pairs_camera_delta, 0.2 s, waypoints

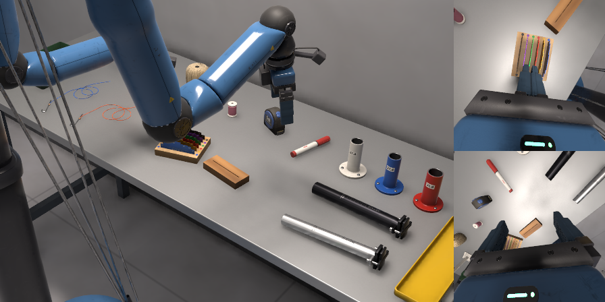R 130 -108 1421, 10 72 68, 15 67 -73, 94. L -160 -97 1637, 45 81 38, -33 55 -77, 5. Camera 965, 0 -82 -58

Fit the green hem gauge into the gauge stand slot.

R: position x=+0 y=+0 z=+0 | L: position x=-1 y=+6 z=+2 rotation rx=-0.4 ry=+0.6 rz=-0.9 grip=+3
